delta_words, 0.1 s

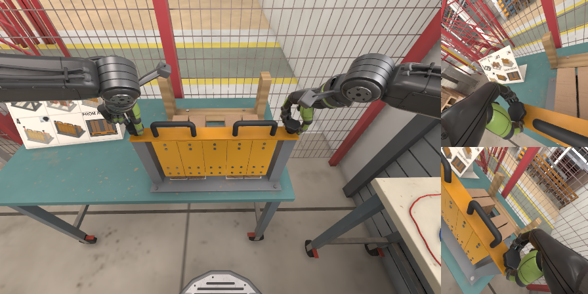R 207 381 401, 2 100 0, -38 1 93, 38, tips 14 21 124, 24 74 125, 6 75 125, -10 40 62, -21 40 56. L -242 381 394, 0 100 1, 70 1 -71, 38, tips 16 -21 124, 23 -74 125, 6 -75 125, -10 -40 61, -21 -40 55. Base. Head 0 50. Camera 683, 0 77 64, 100 0 0

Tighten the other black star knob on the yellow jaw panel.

R left 1 up 2 tipaway 1 cw 22 tipleft 1 close 15t503517496i499489498m500489497r500500497l500500499 L left 1 cw 22 close 15t500482496i499509498m500508498r500500499l500500499 B500500500
